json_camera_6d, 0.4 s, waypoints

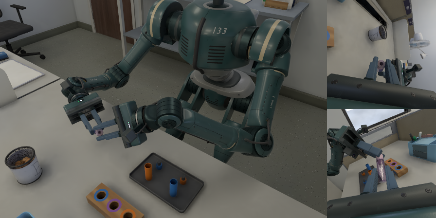R -199 55 727, 54 61 -58, -84 42 -33, 19. L -172 64 675, -89 26 36, -30 -95 -4, 19. Base. Camera 1377, 0 -79 -61
{"right": {"position": [-0.199, 0.055, 0.727], "rotation": [-0.046, -0.671, -0.740, -0.842, 0.424, -0.332], "gripper": 0.019}, "left": {"position": [-0.172, 0.064, 0.675], "rotation": [-0.335, 0.145, -0.931, -0.296, -0.954, -0.042], "gripper": 0.019}, "base": [0.000, 0.000, 0.000]}

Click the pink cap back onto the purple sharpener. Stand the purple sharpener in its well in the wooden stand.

{"right": {"position": [-0.198, 0.054, 0.726], "rotation": [-0.047, -0.676, -0.735, -0.839, 0.426, -0.339], "gripper": 0.000}, "left": {"position": [-0.172, 0.060, 0.676], "rotation": [-0.303, 0.210, -0.930, -0.383, -0.920, -0.083], "gripper": 0.000}, "base": [0.000, 0.000, 0.000]}
